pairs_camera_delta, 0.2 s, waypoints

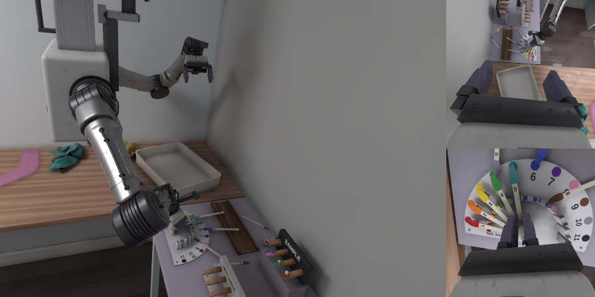R -164 283 1108, 22 71 67, 62 43 -66, 14. L -103 -299 1251, 17 91 -39, -95 5 -31, 94. Base. Camera 1614, 14 -88 -45

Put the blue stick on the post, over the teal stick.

R: position x=+3 y=-12 z=-6 rotation rx=-0.3 ry=-0.7 rz=-1.0 | base forward=+0 left=+0 turn_left=+0.0
